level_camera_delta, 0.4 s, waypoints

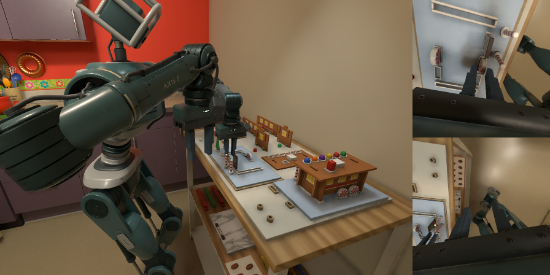R -16 224 451, 0 100 0, -78 0 -63, 40. L 92 374 744, 0 100 0, -95 0 -32, 17. Base. Camera 446, 0 38 92, 100 0 0

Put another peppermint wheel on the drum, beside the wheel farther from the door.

R500500500 L494440554500500500513 B500500500
